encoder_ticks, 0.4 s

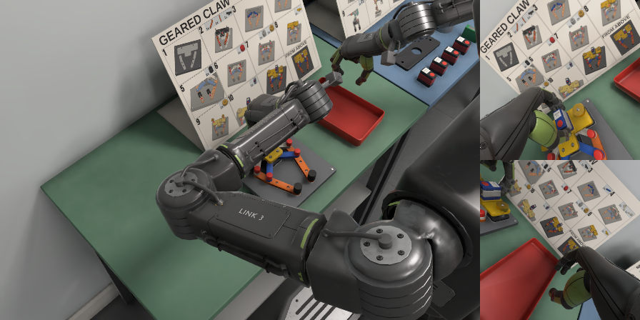R joints 99 76 -123 125 47 -42 53, 418 -284 77, -1 0 -100, 96 27 -1, 35, tips 15 22 124, 24 72 125, 6 72 125, -10 40 66, -21 39 59. L joints 69 17 -89 110 31 -93 91, 443 -18 76, 1 0 -100, -100 0 -1, 34, tips 15 -22 124, 23 -71 126, 6 -71 125, -10 -43 56, -22 -42 50. Torso joints 380. Base. Camera 16 492 915, 40 -40 -82, -70 -71 0
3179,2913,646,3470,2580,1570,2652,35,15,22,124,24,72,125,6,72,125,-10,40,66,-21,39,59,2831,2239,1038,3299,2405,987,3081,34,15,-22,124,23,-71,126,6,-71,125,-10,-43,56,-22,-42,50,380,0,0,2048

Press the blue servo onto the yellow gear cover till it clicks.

3179,2913,646,3469,2581,1571,2652,35,15,22,124,24,72,125,6,72,125,-10,40,66,-22,39,59,2827,2239,1035,3298,2400,989,3082,19,19,-50,116,22,-56,122,6,-58,120,-10,-42,57,-21,-42,50,380,0,0,2048
